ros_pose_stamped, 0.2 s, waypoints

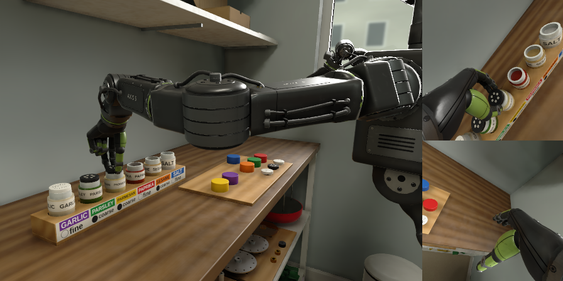R 453 -368 256, 0 -1 -100, 100 0 0, 96, tips 15 -12 123, 21 106 124, 4 106 125, -13 107 122, -28 104 102. L 552 476 112, 1 1 -100, -100 10 -1, 34, tips 15 -21 124, 24 -70 125, 7 -70 126, -10 -42 56, -22 -42 51. Base. Camera -132 811 333, 69 -69 -21, -70 -71 2
right_pose: {position: {x: 0.4526, y: -0.3676, z: 0.2557}, orientation: {x: 0.707, y: 0.707, z: -0.004, w: 0.001}}
right_gripper: {position: 0.0960}
right_thumb: {thumb_x: 0.0150, thumb_y: -0.0120, thumb_z: 0.1231}
right_index: {index_x: 0.0211, index_y: 0.1056, index_z: 0.1242}
right_middle: {middle_x: 0.0040, middle_y: 0.1063, middle_z: 0.1253}
right_ring: {ring_x: -0.0125, ring_y: 0.1067, ring_z: 0.1216}
right_little: {little_x: -0.0281, little_y: 0.1044, little_z: 0.1022}
left_pose: {position: {x: 0.5519, y: 0.4757, z: 0.1119}, orientation: {x: -0.672, y: 0.741, z: 0.000, w: 0.005}}
left_gripper: {position: 0.0341}
left_thumb: {thumb_x: 0.0154, thumb_y: -0.0213, thumb_z: 0.1245}
left_index: {index_x: 0.0239, index_y: -0.0704, index_z: 0.1253}
left_middle: {middle_x: 0.0067, middle_y: -0.0704, middle_z: 0.1257}
left_ring: {ring_x: -0.0101, ring_y: -0.0423, ring_z: 0.0560}
left_little: {little_x: -0.0219, little_y: -0.0417, little_z: 0.0513}
base: {forward: 0.0000, left: 0.0000, turn_left: 0.000}

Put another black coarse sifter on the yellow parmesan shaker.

right_pose: {position: {x: 0.4527, y: -0.3676, z: 0.2556}, orientation: {x: 0.707, y: 0.707, z: -0.004, w: 0.001}}
left_pose: {position: {x: 0.5520, y: 0.4753, z: 0.1076}, orientation: {x: -0.672, y: 0.741, z: 0.000, w: 0.005}}
left_gripper: {position: 0.0191}
left_thumb: {thumb_x: 0.0163, thumb_y: -0.0382, thumb_z: 0.1205}
left_index: {index_x: 0.0227, index_y: -0.0613, index_z: 0.1234}
left_middle: {middle_x: 0.0064, middle_y: -0.0602, middle_z: 0.1227}
left_ring: {ring_x: -0.0106, ring_y: -0.0419, ring_z: 0.0565}
left_little: {little_x: -0.0214, little_y: -0.0412, little_z: 0.0516}
